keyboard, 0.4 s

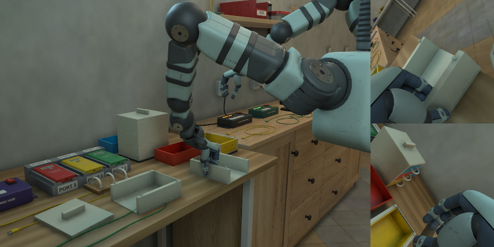R 155 173 1192, -12 99 9, -83 -15 53, 19, tips 13 23 104, 18 55 105, 3 55 105, -10 55 102. L 72 376 975, 0 100 0, -76 0 -65, 7, tips 13 -28 105, 18 -48 105, 3 -47 105, -11 -43 103. Base. Camera 399, 0 23 97, 100 0 0

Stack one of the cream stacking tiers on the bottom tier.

L> r3 i3 e1 l2 x7 thumb 1 -5 -2 index -1 5 -1 middle 0 2 0 ring 0 1 -1
